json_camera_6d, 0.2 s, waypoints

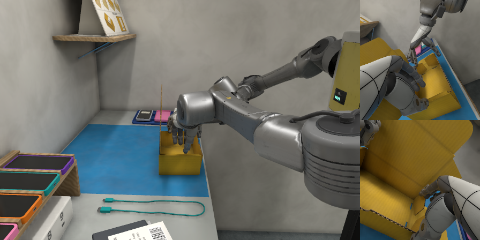R 19 49 1024, -22 91 34, -98 -21 -5, 101, tips 9 -8 133, 25 108 136, 7 111 135, -11 110 131. L 16 80 821, -8 83 55, 18 56 -81, 24, tips 15 -30 134, 25 -71 135, 7 -71 135, -11 -71 131. Base. Camera 1316, 3 -94 -34
{"right": {"position": [0.019, 0.049, 1.024], "rotation": [-0.023, 0.344, -0.939, -0.976, -0.212, -0.054], "gripper": 0.101, "thumb": [0.009, -0.008, 0.133], "index": [0.025, 0.108, 0.136], "middle": [0.007, 0.111, 0.135], "ring": [-0.011, 0.110, 0.131]}, "left": {"position": [0.016, 0.080, 0.821], "rotation": [0.981, -0.036, 0.192, 0.179, 0.557, -0.811], "gripper": 0.024, "thumb": [0.015, -0.030, 0.134], "index": [0.025, -0.071, 0.135], "middle": [0.007, -0.071, 0.135], "ring": [-0.011, -0.071, 0.131]}, "base": [0.000, 0.000, 0.000]}

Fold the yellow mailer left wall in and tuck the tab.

{"right": {"position": [0.020, 0.055, 1.026], "rotation": [-0.024, 0.340, -0.940, -0.982, -0.183, -0.041], "gripper": 0.086, "thumb": [0.009, -0.008, 0.133], "index": [0.025, 0.110, 0.136], "middle": [0.006, 0.102, 0.136], "ring": [-0.011, 0.110, 0.131]}, "left": {"position": [0.015, 0.080, 0.821], "rotation": [0.981, -0.036, 0.192, 0.179, 0.557, -0.811], "gripper": 0.023, "thumb": [0.015, -0.030, 0.134], "index": [0.024, -0.070, 0.135], "middle": [0.006, -0.070, 0.135], "ring": [-0.011, -0.071, 0.131]}, "base": [0.000, 0.000, 0.000]}
